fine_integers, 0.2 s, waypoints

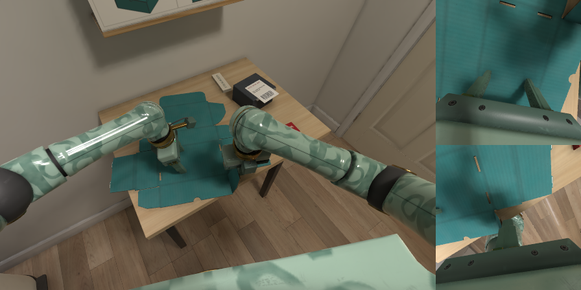R 383 -131 59, 6 -1 -100, 0 -100 1, 0. L 478 39 17, 0 -24 -97, -100 -1 0, 70. Base. Head -10 55. Camera 117 -14 595, 56 -10 -82, -18 -98 0
38326,-13088,5927,31332,68,965,0,47790,3885,1659,21017,-20843,2604,7000,0,0,0,-1820,9655

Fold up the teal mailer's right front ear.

38427,-10859,5978,31436,66,885,0,47630,4123,135,21072,-20910,2558,7000,5,2,-1,-1836,9648
